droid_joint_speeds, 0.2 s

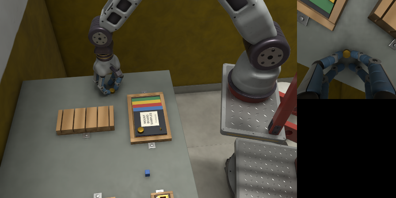R joints -10 35 108 0 37 -40, 811 89 875, 0 0 -100, 65 76 0, 17, tips 18 -16 147, 18 17 147, -18 12 146, -18 -13 146. Torso joints 401. Base. Camera 518 815 1660, 13 -66 -74, -98 -19 0

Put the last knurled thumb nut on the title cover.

[0.00, 0.00, 0.00, 0.00, 0.00, 0.00, 1.00, 0.000, 0.065, -0.036, 0.000, -0.098, -0.058, 0.000, -0.094, -0.054, 0.000, 0.092, -0.054, 0.000, 0.000, 0.000, 0.00]
